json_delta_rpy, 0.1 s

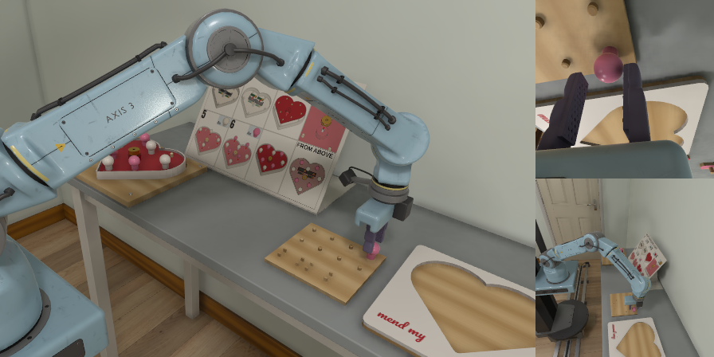R 588 -370 849, 0 -1 -100, 100 -3 0, 34. Base. Camera -73 -570 1303, 73 50 -47, 60 -80 6

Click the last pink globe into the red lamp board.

{"arm": {"position": {"x": -0.7, "y": 0.1, "z": -3.4}}}
